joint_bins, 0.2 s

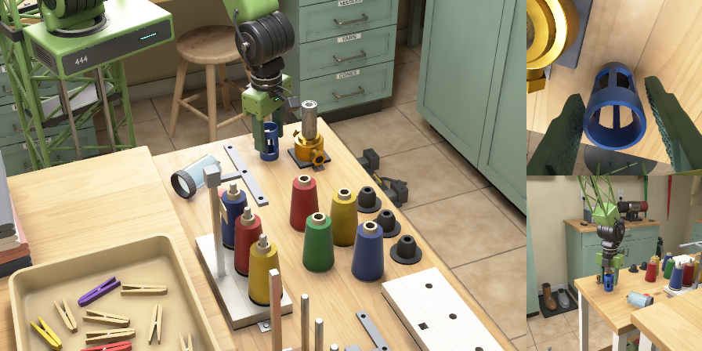R joints -4 42 109 0 30 -11, 820 49 39, 0 0 -100, 26 -97 0, 55. Torso joints 611. Base. Camera 1866 -764 930, -64 49 -60, 63 78 -4

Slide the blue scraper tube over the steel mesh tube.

128 128 128 128 128 128 92 128 128 128 128
